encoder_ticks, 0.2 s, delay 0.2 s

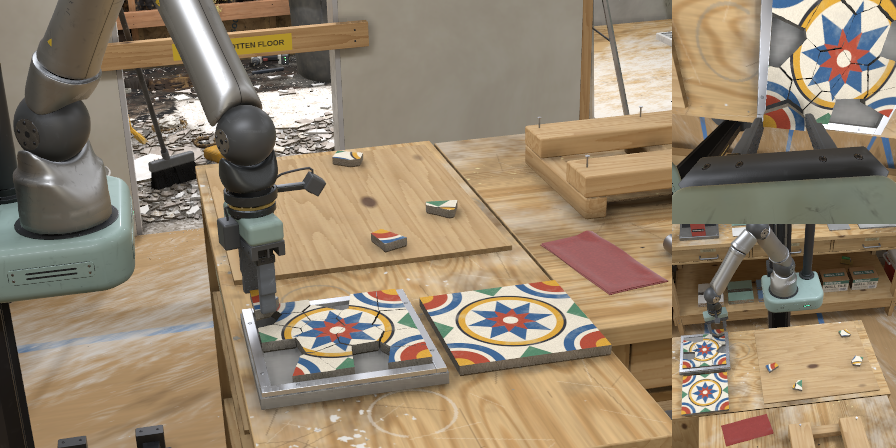R joints 41 27 -15 115 11 39 -76, 309 -367 69, 0 0 -100, 22 -98 0, 61. Torso joints 536. Base. Camera 200 -1729 723, 15 91 -38, 98 -18 -5
2515,2354,1875,3361,2170,2491,1187,61,536,0,0,2048

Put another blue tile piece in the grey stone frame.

2516,2360,1877,3363,2173,2484,1186,49,536,0,0,2048
